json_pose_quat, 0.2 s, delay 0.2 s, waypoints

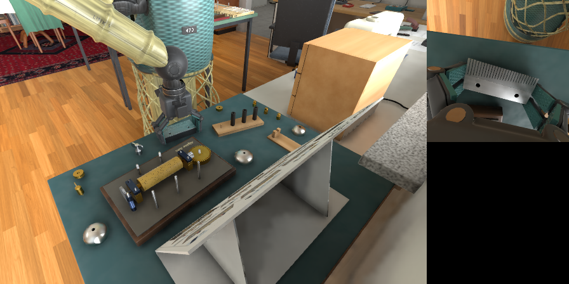R 511 -187 10, -1 0 -100, -4 100 0, 112. Base. Camera 1069 -358 470, -67 35 -65, 47 88 -1
{"arm": {"position": [0.511, -0.187, 0.010], "rotation": [0.004, 0.021, -1.000, 0.001], "gripper": 0.112}, "base": [0.000, 0.000, 0.000]}

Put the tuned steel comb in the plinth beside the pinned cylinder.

{"arm": {"rotation": [0.000, 0.021, -1.000, 0.004], "gripper": 0.098}}
